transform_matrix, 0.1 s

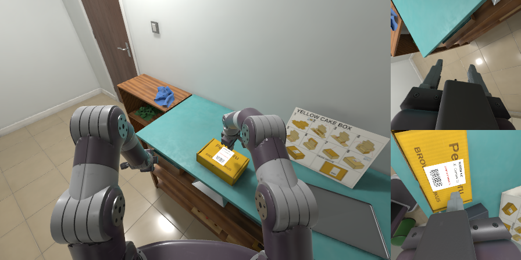R 591 -163 970, 17 -14 -97, 75 -62 22, 0. L 501 236 958, 56 8 -83, -82 -11 -56, 60. Base. Camera 27 3 1632, 72 2 -69, 3 -100 0
right matrix: 0.637 0.752 0.169 0.591 0.771 -0.621 -0.145 -0.163 -0.004 0.222 -0.975 0.970; gripper: 0.000
left matrix: 0.130 -0.818 0.560 0.501 -0.992 -0.105 0.076 0.236 -0.004 -0.565 -0.825 0.958; gripper: 0.060
base: 0.000 0.000 0.000

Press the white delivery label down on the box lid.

right matrix: 0.630 0.751 0.195 0.633 0.776 -0.612 -0.151 -0.168 0.006 0.246 -0.969 0.931; gripper: 0.001
left matrix: 0.130 -0.818 0.560 0.500 -0.992 -0.106 0.076 0.236 -0.003 -0.565 -0.825 0.959
